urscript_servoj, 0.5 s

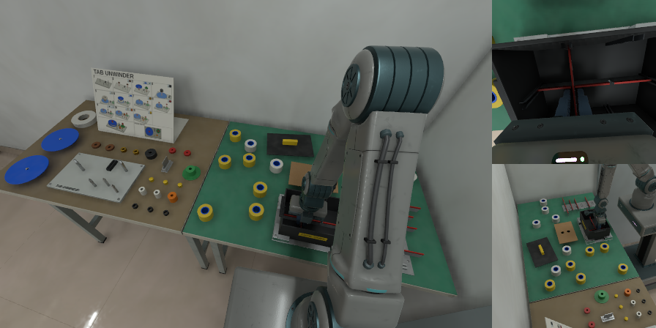R joints -5 34 0 139 2 7 6, 382 28 842, 0 0 -100, -7 -100 0, 14. Torso joints 563. Base. Camera 1 163 1570, 64 11 -76, 17 -99 0
servoj([-0.0863, 0.5898, -0.0028, 2.4304, 0.0433, 0.1188, 0.1097])
rq_move(223)
set_torso([0.563])
set_base([0.000, 0.000, 0.0000])

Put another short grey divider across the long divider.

servoj([-0.1596, 0.2716, -0.1594, 2.4406, 0.1067, 0.4290, 0.3404])
rq_move(186)
